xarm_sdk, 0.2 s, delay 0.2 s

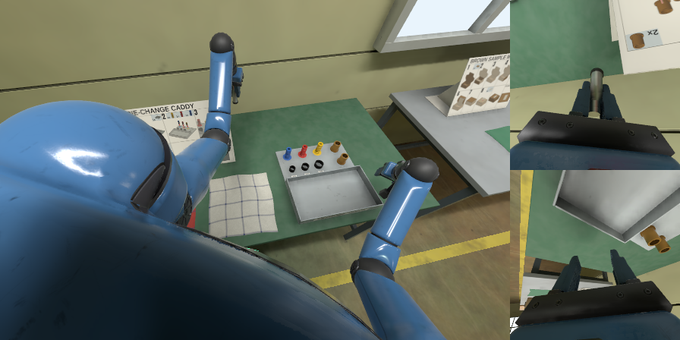R 681 -191 136, 50 0 -86, 0 100 0, 56. L 641 514 258, 28 9 -96, -37 93 -2, 21. Base. Camera 89 39 760, 45 30 -84, 55 -83 0
right.set_servo_cartesian([680.6, -191.5, 136.0, 179.7, 30.3, 179.9])
right.set_gripper_position(503)
left.set_servo_cartesian([640.5, 514.2, 257.8, -178.7, 17.0, -157.9])
left.set_gripper_position(194)
base.move(0.0, 0.0, 0.0)

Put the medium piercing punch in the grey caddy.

right.set_servo_cartesian([680.4, -191.9, 136.2, 179.7, 30.3, 179.9])
left.set_servo_cartesian([666.1, 415.4, 235.1, -178.7, 16.4, -166.8])
left.set_gripper_position(9)
base.move(0.1, -0.1, 0.0)
